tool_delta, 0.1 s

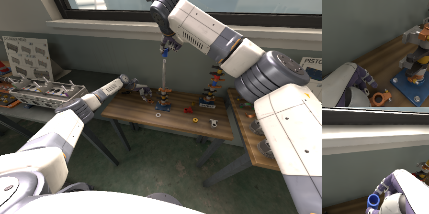R 21 186 563, -33 87 37, 75 0 66, 10, tips 15 30 124, 15 66 125, 7 45 63, -10 43 56, -22 42 51. L -92 534 611, 42 87 -27, -54 0 -84, 24, tips 15 -19 124, 15 -75 125, 6 -43 74, -10 -40 66, -21 -39 60. Base. Head 12 46. Camera 581, 0 72 69, 100 0 0

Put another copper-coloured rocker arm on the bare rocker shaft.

R500500500500500500490t501513496i502488497m500500500r500500500l500500500 L500500500500500500499t499500500i500500500m500500500r500500500l500500500 B500500500 E500500
